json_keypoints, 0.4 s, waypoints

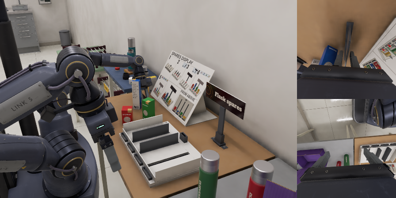R 165 -379 293, 20 0 -98, 0 100 0, 110. L 554 348 32, 0 -50 -87, 100 -1 0, 22. Base. Camera 64 -886 667, 35 84 -43, 92 -39 -3
{"right": {"points": [140.2, -379.8, 410.8, 164.8, -444.5, 293.1, 164.7, -314.5, 293.5]}, "left": {"points": [553.9, 408.6, 136.2, 574.5, 348.3, 32.3, 532.5, 348.7, 32.3]}, "base": [0.0, 0.0, 0.000]}

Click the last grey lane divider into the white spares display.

{"right": {"points": [140.3, -379.4, 411.0, 164.3, -444.3, 293.4, 164.3, -314.3, 293.5]}, "left": {"points": [554.1, 408.5, 136.4, 563.4, 348.4, 32.4, 543.4, 348.5, 32.5]}}
